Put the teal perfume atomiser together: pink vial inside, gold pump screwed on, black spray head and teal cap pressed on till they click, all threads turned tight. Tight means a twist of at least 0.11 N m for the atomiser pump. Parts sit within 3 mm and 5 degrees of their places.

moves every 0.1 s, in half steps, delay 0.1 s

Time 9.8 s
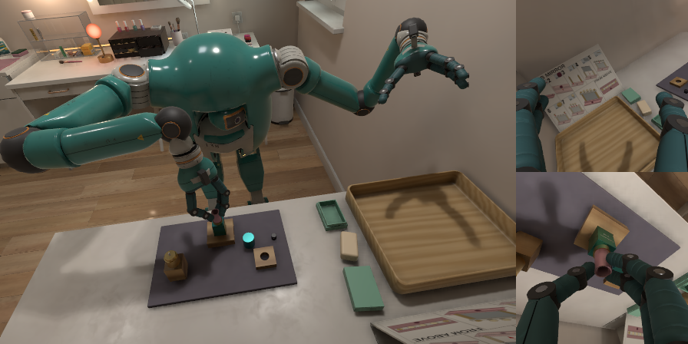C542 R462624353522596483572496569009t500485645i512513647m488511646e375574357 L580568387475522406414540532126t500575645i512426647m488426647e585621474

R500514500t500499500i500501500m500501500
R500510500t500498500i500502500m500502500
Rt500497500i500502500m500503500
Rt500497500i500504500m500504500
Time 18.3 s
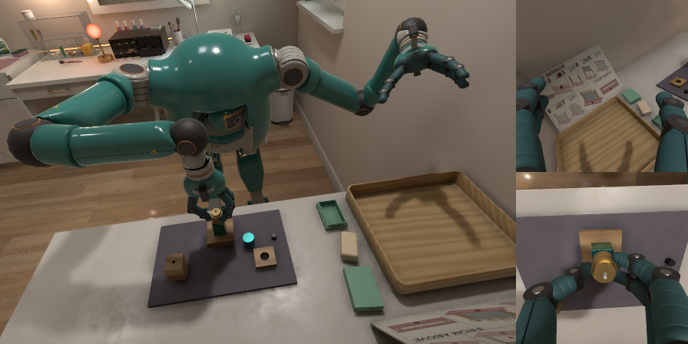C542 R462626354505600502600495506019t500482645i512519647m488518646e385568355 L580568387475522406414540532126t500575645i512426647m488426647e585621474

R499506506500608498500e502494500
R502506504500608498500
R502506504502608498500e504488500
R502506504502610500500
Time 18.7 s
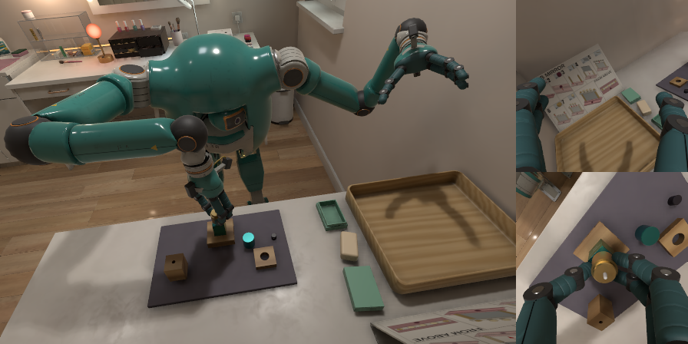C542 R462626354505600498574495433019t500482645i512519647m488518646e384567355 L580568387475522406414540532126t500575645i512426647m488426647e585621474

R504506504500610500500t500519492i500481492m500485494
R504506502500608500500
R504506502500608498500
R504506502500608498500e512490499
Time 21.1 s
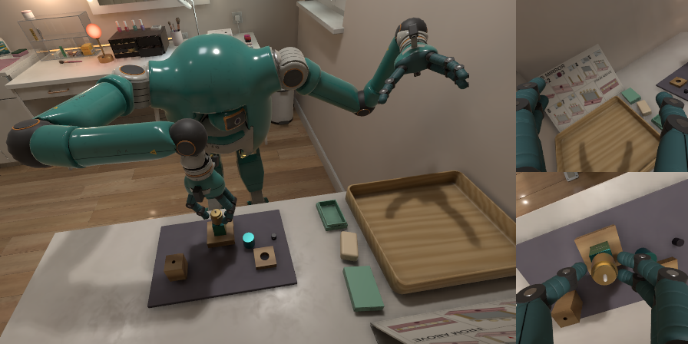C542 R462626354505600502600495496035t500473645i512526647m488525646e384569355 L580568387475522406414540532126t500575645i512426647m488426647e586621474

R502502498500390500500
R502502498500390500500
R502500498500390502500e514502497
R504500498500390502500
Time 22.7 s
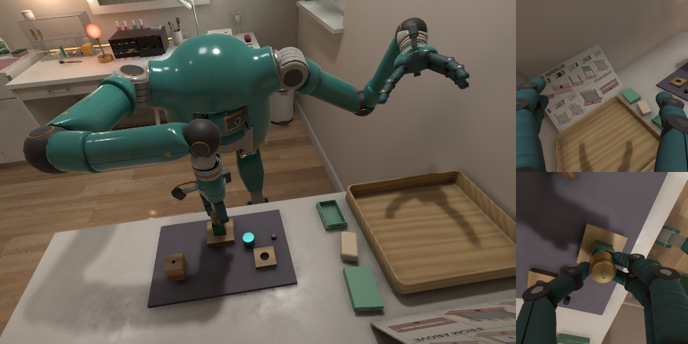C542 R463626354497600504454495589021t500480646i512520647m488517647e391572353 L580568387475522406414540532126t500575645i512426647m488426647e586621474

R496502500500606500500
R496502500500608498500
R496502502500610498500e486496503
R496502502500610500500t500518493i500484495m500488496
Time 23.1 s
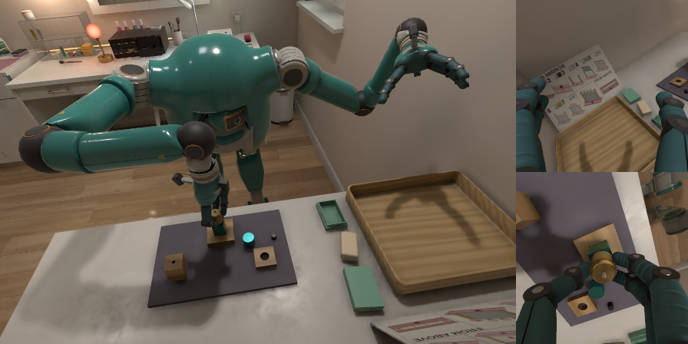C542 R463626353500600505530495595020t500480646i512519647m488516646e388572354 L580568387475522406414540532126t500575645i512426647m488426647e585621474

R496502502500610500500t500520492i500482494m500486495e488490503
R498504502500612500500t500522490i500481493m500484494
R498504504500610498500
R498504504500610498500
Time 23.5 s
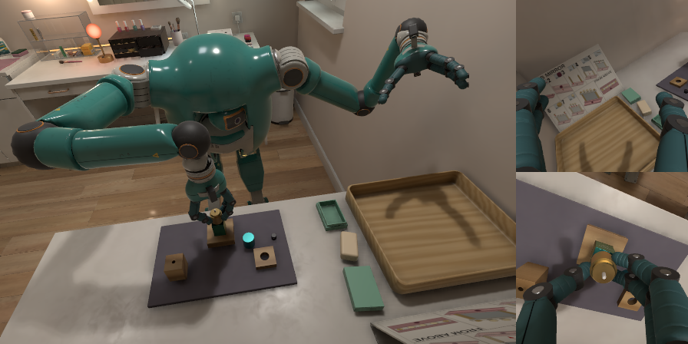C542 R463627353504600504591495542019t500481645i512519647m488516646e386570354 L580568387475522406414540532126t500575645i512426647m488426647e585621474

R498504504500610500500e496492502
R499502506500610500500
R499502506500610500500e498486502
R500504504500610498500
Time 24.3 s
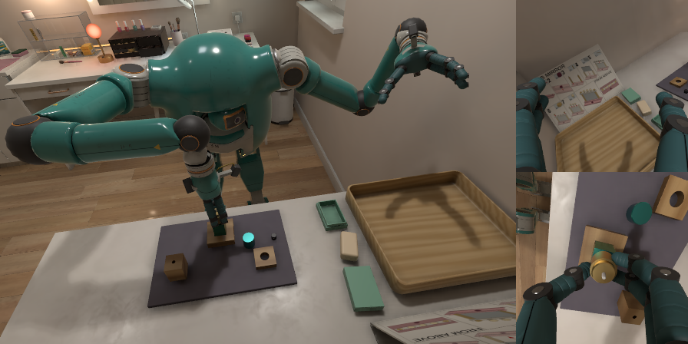C542 R462627354504600497544495410019t500481645i512519647m488516646e385567355 L580568387475522406414540532126t500575645i512426647m488426647e585621474

R506502503500610498500e512488499
R506502503500610498500
R506502501500610498500
R504502498500606500500t500516493i500485495m500488495
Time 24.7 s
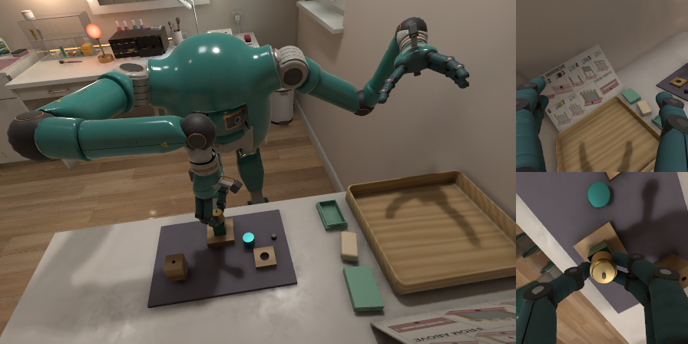C542 R463627355500600495454496411019t500481645i512519647m488516646e388564354 L580568387475522406414540532126t500575645i512426647m488426647e585621474

R502502500500582500500t500506498i500495499m500496499e510494499
R502502500500552498500t500499500i500501500m500501500
R502502500500510498500t500498500i500502500m500502500
R500500500500470500500t500497500i500503500m500503500
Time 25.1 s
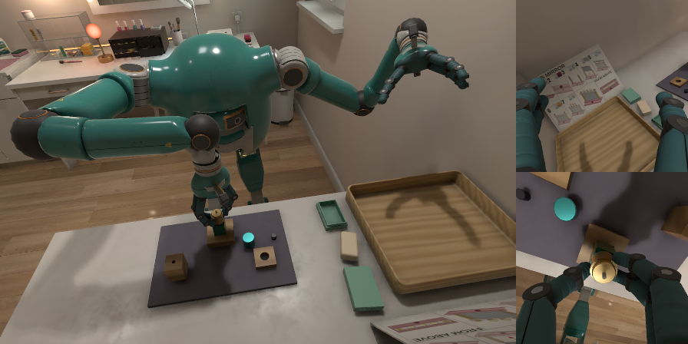C542 R463627355498600496416496445023t500480645i512521647m488518647e390564354 L580568387475522406414540532126t500575645i512426647m488426647e585621474

R500500500500432502500t500496500i500503500m500504500
R498498500500404502500t500495500i500504499m500507500
R496498502502392500500i500503499e484500502
R496500502502390500500i500501500m500503500
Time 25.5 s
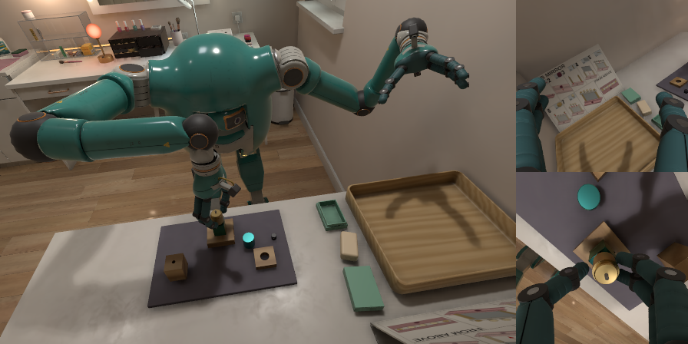C542 R463627355500600495458496409032t500475645i512525647m488523647e389565354 L580568387475522406414540532126t500575645i512426647m488426647e585621474

R498500500500390500500
R498500498500390502500
R498498498500390502500
R498500498500388502500
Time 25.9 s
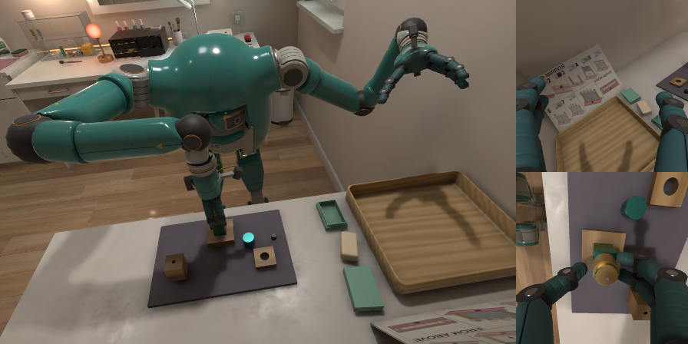C542 R463627355504600497538496408034t500474645i512526647m488525647e386566355 L580568387475522406414540532126t500575645i512426647m488426647e585621474

R498500496500390500500e492504501
R498500496500392500500
R498500498500390502500
R500500498500388502500
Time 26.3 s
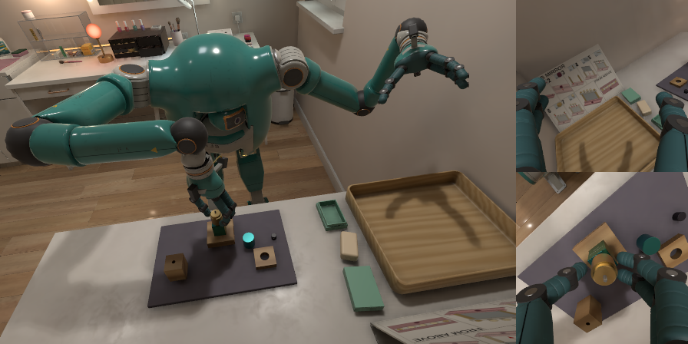C542 R462627354506600500590495456034t500474645i512525647m488525647e384568355 L580568387475522406414540532126t500575645i512426647m488426647e585621474

R502500496502390502500
R500500496502390502500e506500499
R502500498500390500500
R504500498500390500500
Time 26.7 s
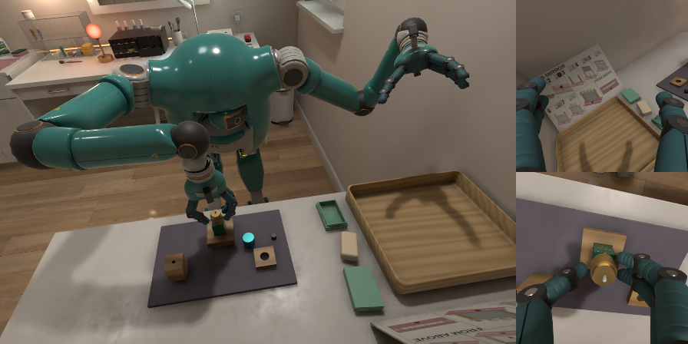C542 R462627354503600505589495546034t500474645i512525647m488525647e385570354 L580568387475522406414540532126t500575645i512426647m488426647e585621474

R502502498500390502500
R502500498500390500500
R504500500500388500500
R504500502500390502500t500504500i500495500m500496500e514498497
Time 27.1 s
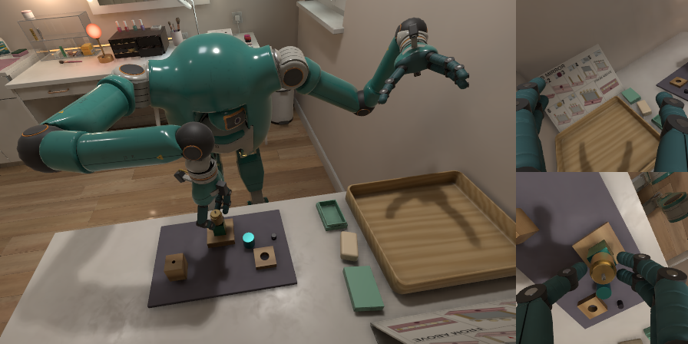C542 R463627353500600506536495593034t500474645i512525647m488525647e388572354 L580568387475522406414540532126t500575645i512426647m488426647e585621474

R502500502500390502500t500505500i500494500m500495500
R502500502500398500500t500505500i500494500m500495500
R502500500500436500500t500505500i500494500m500495500
R500500500500478500500t500501500i500499500m500495500
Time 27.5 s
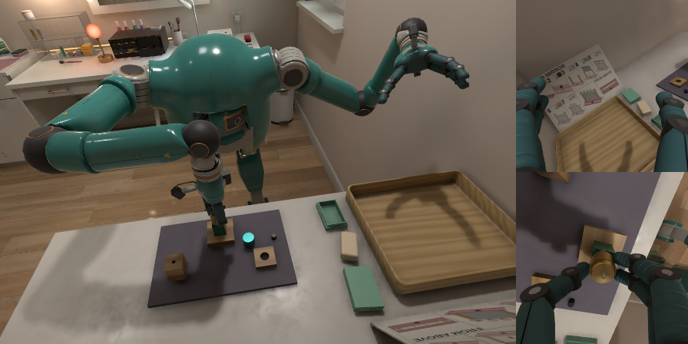C542 R463627354497600504452495587025t500478646i512520647m488520647e390572353 L580568387475522406414540532126t500575645i512426647m488426647e585621474

Rt500499500m500495500
Rt500502500i500497499m500499500
Rt500511497i500491497m500495498
R500500500500508500500t500518493i500486495m500490496
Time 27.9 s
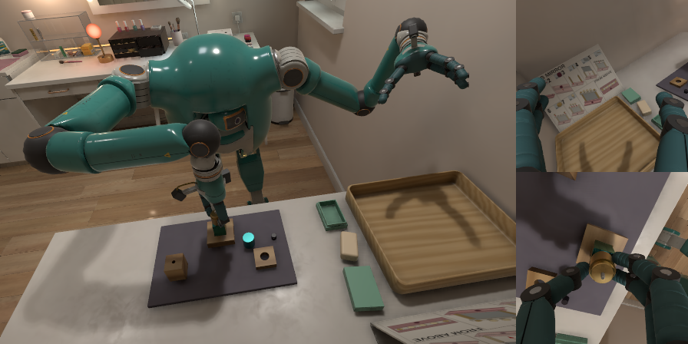C542 R463627354497600503448495585024t500478646i512520647m488518647e391572353 L580568387475522406414540532126t500575645i512426647m488426647e585621474

R500500500500546500500i500486495
R498500498500588500500t500516494i500485495m500488496e492494501
R496500498500606500500t500517493i500484494m500487495
R496502500500610500500
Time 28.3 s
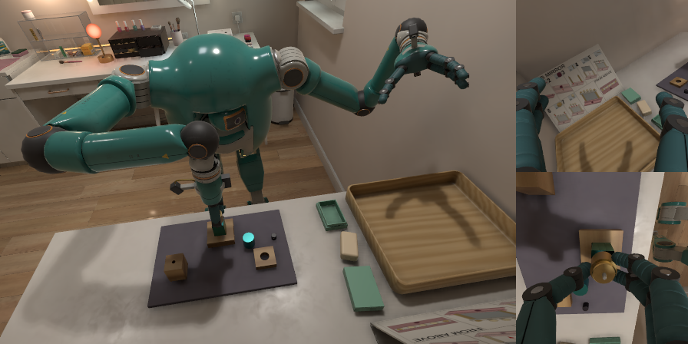C542 R463627353498600505490495599020t500481645i512519647m488517646e390572353 L580568387475522406414540532126t500575645i512426647m488426647e585621474

R498502500500610498500e486494503
R496502502500610498500t500518493i500484494
R496502502500610500500i500483494m500487495
R498502502500610500500t500520492m500486495
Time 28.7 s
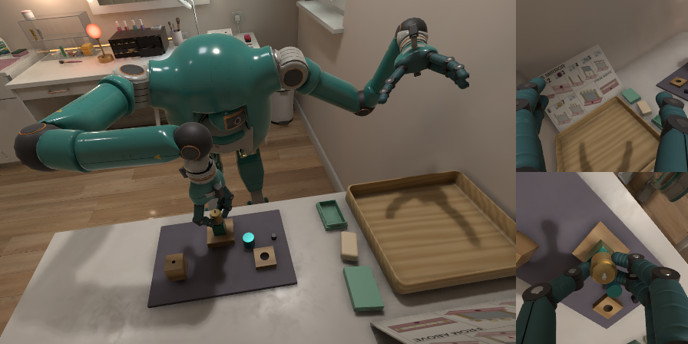C542 R463627353502600505566495575020t500481645i512519647m488517646e387571354 L580568387475522406414540532126t500575645i512426647m488426647e585621474

R498502504500610500500t500521491i500481493m500485494e490490503
R498502504500610500500
R498502504500610498500
R500502504500610498500
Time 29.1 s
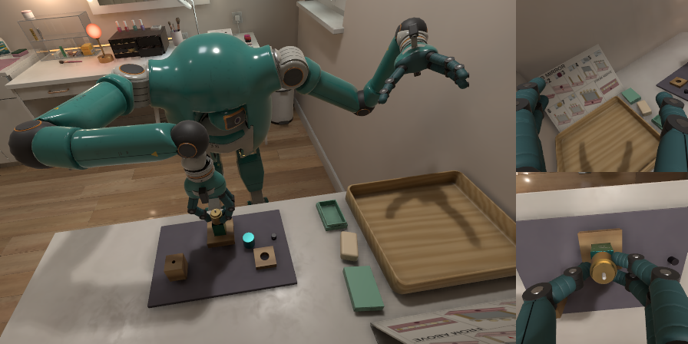C542 R462627354504600503599495512020t500481645i512519647m488517646e385569354 L580568387475522406414540532126t500575645i512426647m488426647e585621474

R500502504500610500500e502490500
R502502504500610500500
R502502504500610500500
R502502504500610498500e506488501
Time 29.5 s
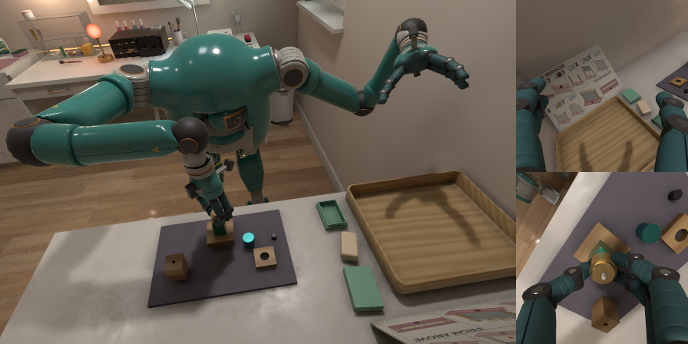C542 R462627354505600498569495428020t500481645i512519647m488517646e384568355 L580568387475522406414540532126t500575645i512426647m488426647e585621474

R504502502500612498500
R504502502500612500500
R504502502500610500500
R504502500500608498500e514488499
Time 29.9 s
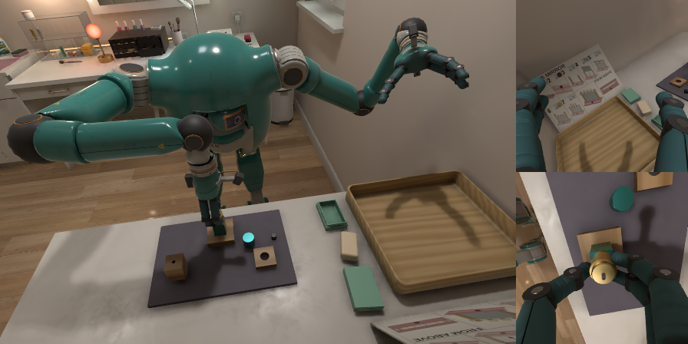C542 R463627355502600495493496400020t500481645i512519647m488517646e386566354 L580568387475522406414540532126t500575645i512426647m488426647e585621474

R504502500500610498500
R504502500500606500500t500516494i500486496m500489496
R504502500500582500500t500505498i500495499m500496499
R502502500500550500500t500499500i500501500m500501500
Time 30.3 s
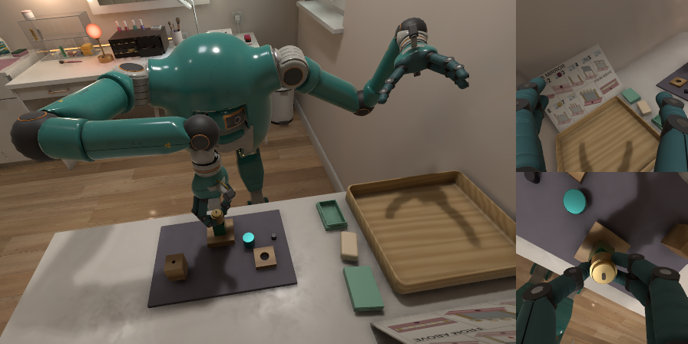C542 R463627355498600496425495434020t500481645i512519647m488517646e389565354 L580568387475522406414540532126t500575645i512426647m488426647e585621474

R500502500500510500500t500498500i500502500m500502500
R500500500502472500500t500497500i500503500m500503500
R500500500502432500500t500496500i500503500m500503500
R498500500500404500500t500495500i500504499m500506500e490502501
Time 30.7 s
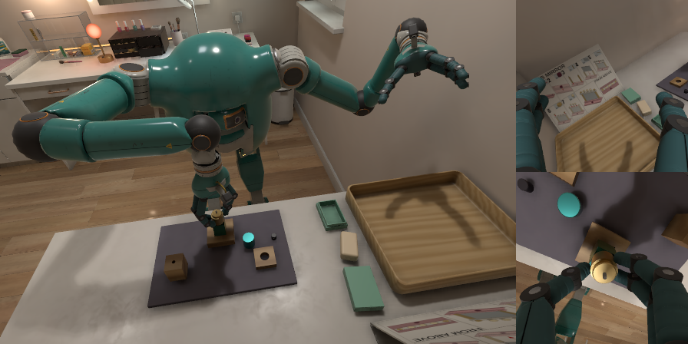C542 R463627355498600496427496432026t500478645i512523647m488520646e390565354 L580568387475522406414540532126t500575645i512426647m488426647e585621474

R498498500500392500500t500497500
R496496500500390500500
R496498500500390500500
R496500500500390502500e486500503
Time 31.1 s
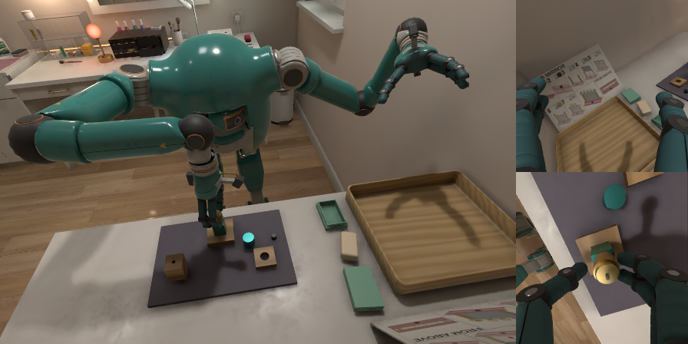C542 R463627355502600496498496400034t500474645i512526646m488525646e387566354 L580568387475522406414540532126t500575645i512426647m488426647e585621474

R498500498500390502500
R500498498500390502500i500499500
R498502498502390502500
R498500496502390500500
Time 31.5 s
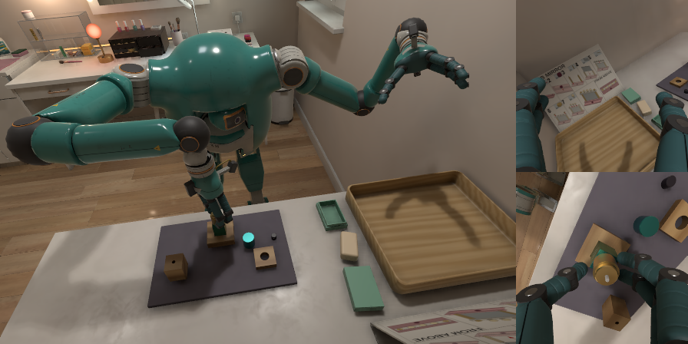C542 R462627355505600498565495424034t500474645i512526646m488525646e385567355 L580568387475522406414540532126t500575645i512426647m488426647e585621474

R498500496500392500500
R500500498500390500500e504504498
R500500498500388502500
R502500496500390502500
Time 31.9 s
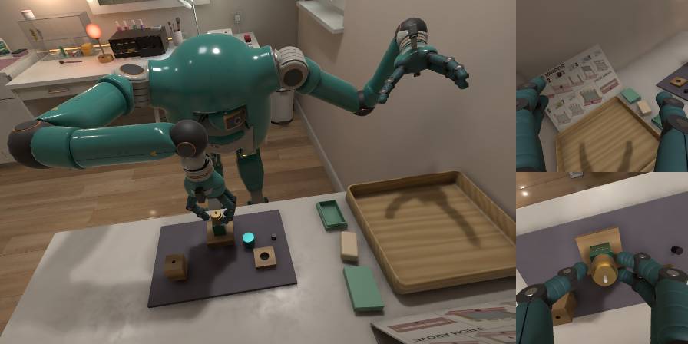C542 R462627354505600503600495507034t500474645i512525646m488525646e384569355 L580568387475522406414540532126t500575645i512426647m488426647e585621474

R502498496500390500500
R502502498500390500500e510500499
R502500500500390502500
R504500500500388502500
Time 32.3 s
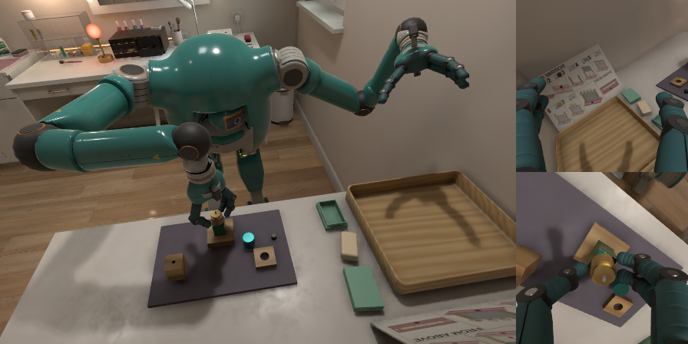C542 R462627353503600505570494571034t500474645i512525646m488525646e386571354 L580568387475522406414540532126t500575645i512426647m488426647e585621474

R504502500500388502500
R504500500500390500500t500503500i500497500m500496500
R502500500500390500500t500504500i500496500
R502500502500398500500t500504500i500496500m500496500e510498499
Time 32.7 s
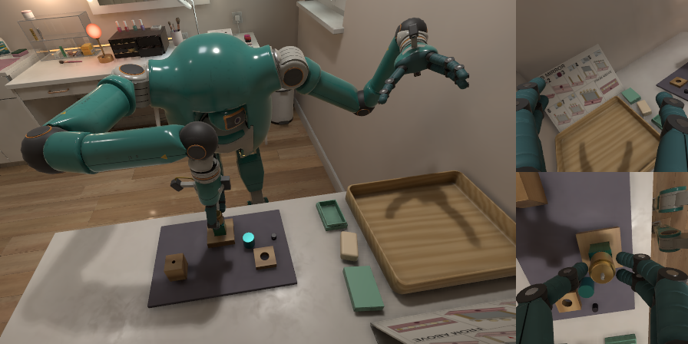C542 R463627354498600505485495599031t500475645i512524646m488524646e389572354 L580568387475522406414540532126t500575645i512426647m488426647e585621474

R502500500500436500500t500504500i500496500m500496500
R502500500500476500500t500504500i500496500m500496500
Rt500499500i500496500m500496500
Rt500499500i500501500m500496500
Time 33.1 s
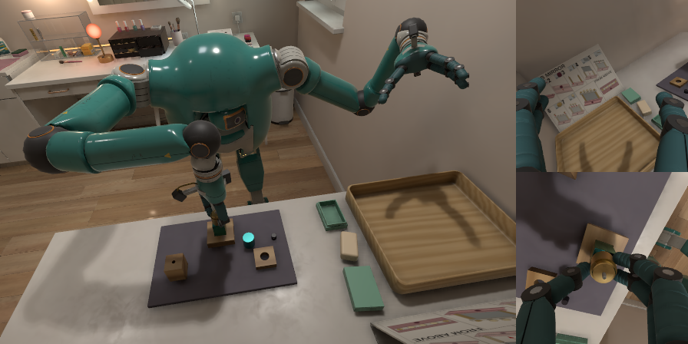C542 R464627354497600504448495585024t500479645i512521647m488519646e391572353 L580568387475522406414540532126t500575645i512426647m488426647e585621474

R498500500500508500500m500496500
R498500500500546500500m500495500
R498502498500588500500t500507498i500494499m500496499
R496502498500606500500t500513496i500489497m500493497e490496501
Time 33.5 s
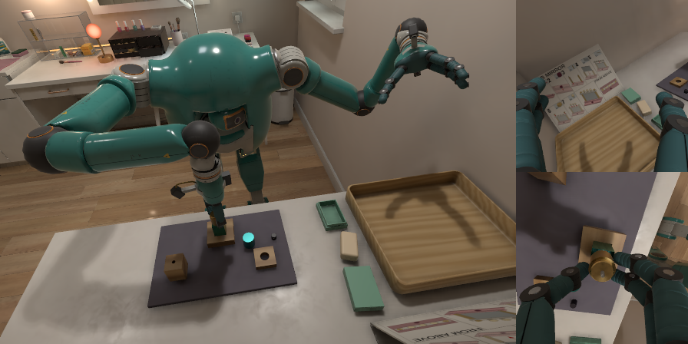C542 R463627354497600504469495595024t500477645i512521646m488516647e390572353 L580568387475522406414540532126t500575645i512426647m488426647e585621474

R496502500500610500500t500514495i500488496m500492496
R496502502500610500500t500514495i500488496
R498502502500610498500t500514495i500486496m500492497e486494503
R498502502500612498500
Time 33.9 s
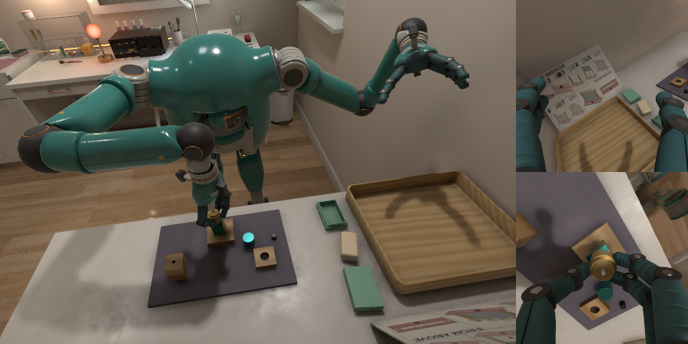C542 R463627353501600505549495587019t500480645i512520646m488513645e388572354 L580568387475522406414540532126t500575645i512426647m488426647e585621474

R496502502500610500500t500516494i500485495m500491497
R498502502500610500500t500518492i500483494m500490496
R498504504500610498500t500519492e490490503
R498504504500610498500
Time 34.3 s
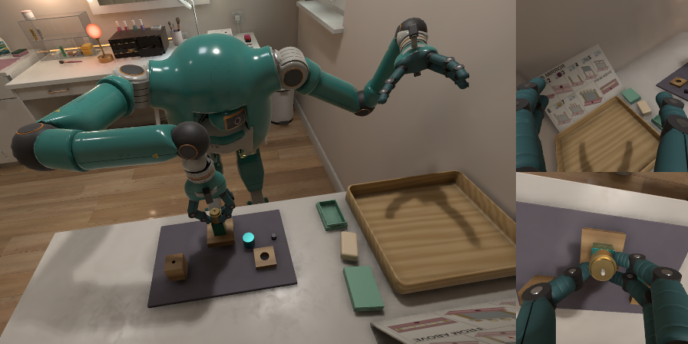C542 R462627354504600504594495533018t500481645i512520646m488513645e385571354 L580568387475522406414540532126t500575645i512426647m488426647e585621474

R500502504500610500500i500482493
R502502504500612500500
R501502506500610500500e504490500
R501502506500610498500
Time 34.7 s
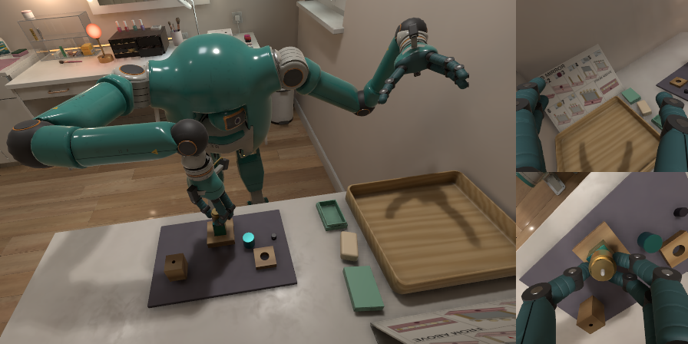C542 R462627354505600499582495443018t500481645i512520646m488513645e384569355 L580568387475522406414540532126t500575645i512426647m488426647e585621474

R504502504500610498500
R504502502500610500500e514494497
R504502502500610500500
R504502502500610500500
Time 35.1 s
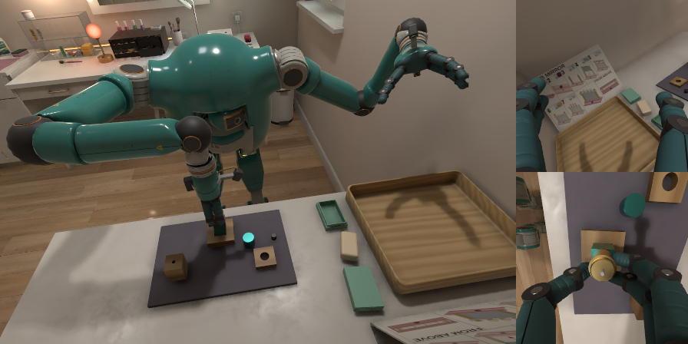C542 R462627355503600496514496401018t500481645i512520646m488513645e386567354 L580568387475522406414540532126t500575645i512426647m488426647e585621474

R504502500500610500500e514488499
R504502498500610500500
R504502498500606498500
R502502500500582498500
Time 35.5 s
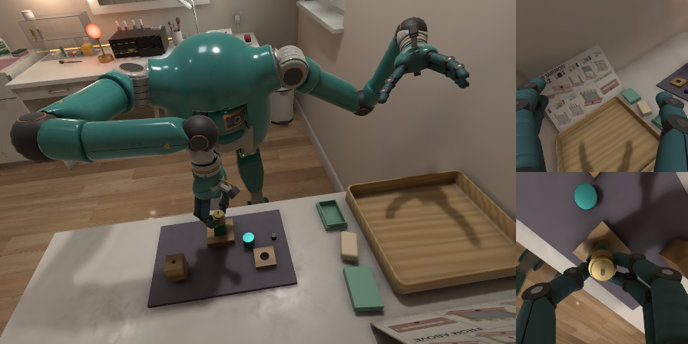C542 R463628355499600496437496422018t500481645i512520646m488513645e389565354 L580568387475522406414540531126t500575645i512426647m488426647e585621474

R502500498500554500500
R502500498500528500500
hold
hold
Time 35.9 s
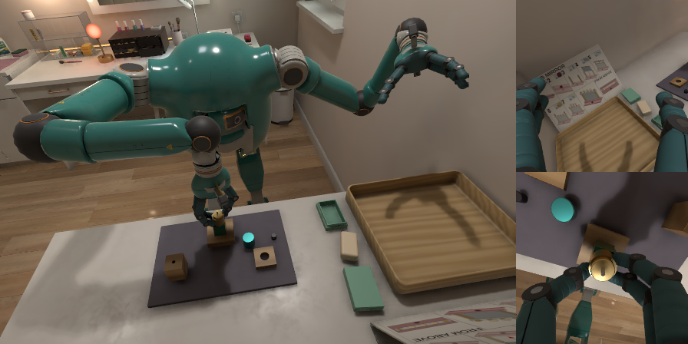C542 R463628355497600496415496448018t500481644i512520646m488513645e390565354 L580568387475522406414540532126t500575645i512426647m488426647e585621474

Rt500514495i500486496m500493498
R502496498t500505499i500495499m500498500
R502492500t500499500i500501500m500501500
R502488500t500498500i500502500m500502500
R500474500t500497499i500503499m500502499
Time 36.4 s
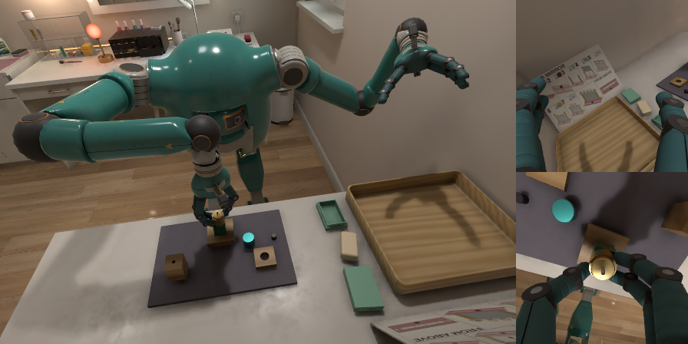C542 R463627355497600496415496448021t500480645i512521647m488514646e390565354 L580568387475522406414540532126t500575645i512426647m488426647e585621474

R504462498t500496499i500503499m500504499
R526456497t500496500i500504500m500509500e530472501
R555458495t500503501i500496501m500501502e556474499
R575482493500500502500t500503501i500496501e576486499
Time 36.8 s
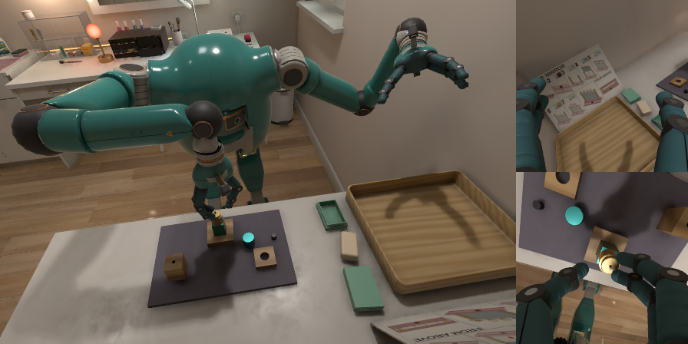C542 R467619354497600496415496448030t500475645i512525646m488520645e392561354 L580568387475522406414540532126t500575645i512426647m488426647e585621474

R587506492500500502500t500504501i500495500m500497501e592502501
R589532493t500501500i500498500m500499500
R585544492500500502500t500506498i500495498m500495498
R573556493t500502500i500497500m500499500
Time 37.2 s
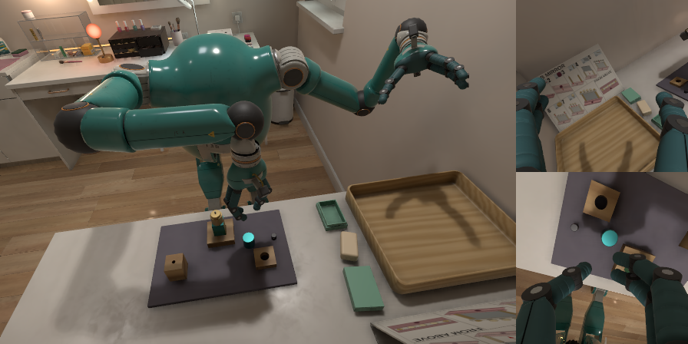C542 R486621353496600497415495448023t500479645i512520647m488518647e411561355 L580568387475522406414540532126t500575645i512426647m488426647e585621474

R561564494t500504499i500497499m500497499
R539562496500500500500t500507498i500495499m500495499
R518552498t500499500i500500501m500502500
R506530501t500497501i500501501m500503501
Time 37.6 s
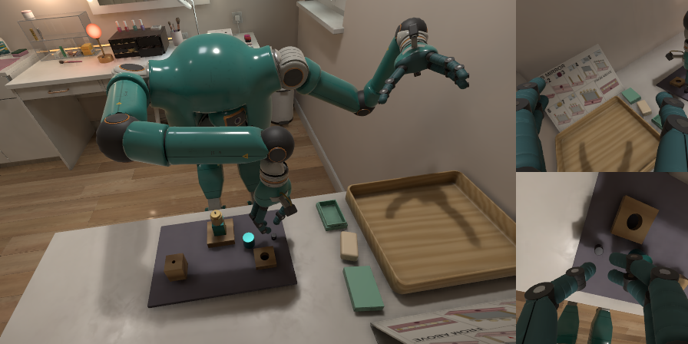C542 R497633352494600497415494448014t500484644i512517646m488514646e425569357 L580568387475522406414540532126t500575645i512426647m488426647e585621474

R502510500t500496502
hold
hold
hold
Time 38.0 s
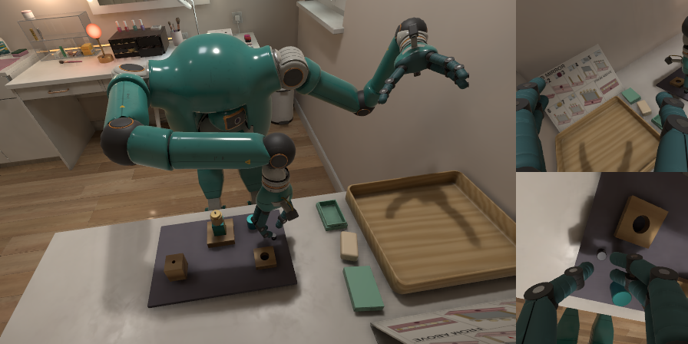C542 R498637352495600497415494448018t500481645i512517647m488517647e426572357 L580568387475522406414540532126t500575645i512426647m488426647e585621474

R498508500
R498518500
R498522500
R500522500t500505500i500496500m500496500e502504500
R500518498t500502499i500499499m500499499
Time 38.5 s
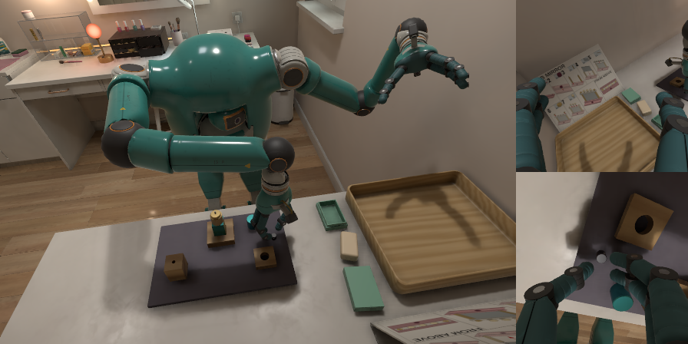C542 R497639352495600497415494448018t500481646i512517647m488517647e426574357 L580568387475522406414540532126t500575645i512426647m488426647e585621474

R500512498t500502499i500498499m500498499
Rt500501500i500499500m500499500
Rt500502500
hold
